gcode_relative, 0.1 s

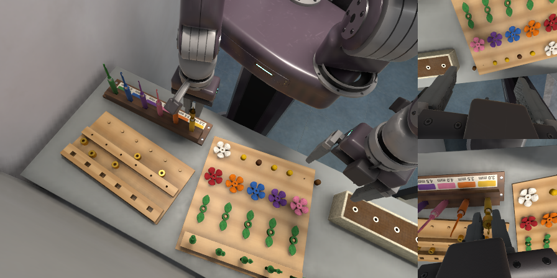R 262 -16 144, -1 0 -100, -44 90 0, 17. L 208 313 246, 0 1 -100, 0 -100 -1, 94. Base. Camera 499 199 663, -36 -23 -91, -70 71 10

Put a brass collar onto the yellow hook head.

T1 G91 G1 X0.0 Y0.2 Z-4.4 A0.0 B0.0 C0.0 S0.0
